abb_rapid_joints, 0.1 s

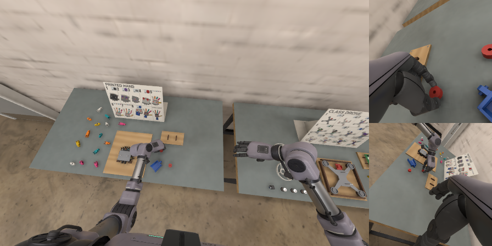R joints -12 55 130 82 -76 -48, 340 -300 299, 0 0 -100, 18 98 1, 96, tips 15 -12 123, 26 105 124, 5 106 125, -16 106 122, -40 102 103. L joints -6 3 86 37 -61 -67, 374 199 20, 0 0 -100, -58 82 0, 10, tips 15 -28 124, 22 -62 126, 5 -44 73, -11 -40 65, -27 -38 58. Torso joints 705. Base. Camera 218 6 944, 39 4 -92, 11 -99 0
T_ROB_R: MoveAbsJ [-11.8,54.5,129.5,82.0,-76.3,-48.4], vmax, fine, tool0;
T_ROB_R: g_MoveTo 96.0;
T_ROB_R: Set_thumb [15.0,-12.1,123.0];
T_ROB_R: Set_index [25.9,105.5,124.4];
T_ROB_R: Set_middle [5.0,106.4,125.3];
T_ROB_R: Set_ring [-16.1,106.2,121.7];
T_ROB_R: Set_little [-39.7,102.1,103.2];
T_ROB_L: MoveAbsJ [-6.3,2.7,86.4,36.8,-61.3,-66.6], vmax, fine, tool0;
T_ROB_L: g_MoveTo 9.9;
T_ROB_L: Set_thumb [14.7,-27.9,124.4];
T_ROB_L: Set_index [21.8,-61.9,125.6];
T_ROB_L: Set_middle [5.0,-43.7,72.5];
T_ROB_L: Set_ring [-11.4,-40.4,64.6];
T_ROB_L: Set_little [-27.1,-37.9,58.2];
Set_torso [705.3];
Set_base [0.0,0.0,0.0];

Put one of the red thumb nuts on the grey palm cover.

T_ROB_R: Set_thumb [15.0,-12.0,123.1];
T_ROB_R: Set_index [25.9,105.4,124.4];
T_ROB_R: Set_middle [5.0,106.3,125.3];
T_ROB_R: Set_ring [-16.1,106.2,121.8];
T_ROB_R: Set_little [-39.7,102.0,103.2];
T_ROB_L: MoveAbsJ [-6.4,2.5,86.9,36.6,-61.5,-66.3], vmax, fine, tool0;
T_ROB_L: g_MoveTo 0.0;
T_ROB_L: Set_thumb [16.7,-43.2,119.5];
T_ROB_L: Set_index [20.8,-48.2,120.6];
T_ROB_L: Set_middle [5.0,-43.7,69.5];
T_ROB_L: Set_ring [-11.4,-40.4,61.6];
T_ROB_L: Set_little [-27.1,-37.9,56.3];
Set_base [0.1,-0.1,0.0];
